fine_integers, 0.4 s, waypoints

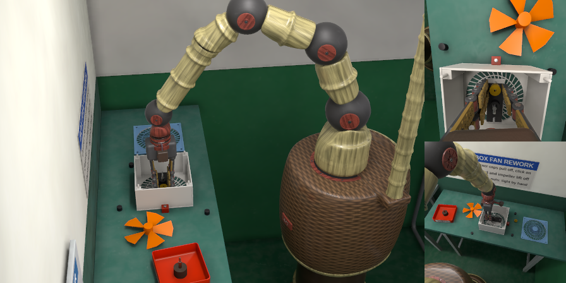R 521 -257 59, 0 1 -100, 98 -19 0, 30. Base. Camera 962 1227 1344, -31 -75 -59, -92 38 0
52130,-25713,5861,-24171,-19975,-10,3021,0,0,0

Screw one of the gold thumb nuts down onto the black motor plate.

52133,-25708,5857,-24980,-18920,-37,1824,15,-46,0
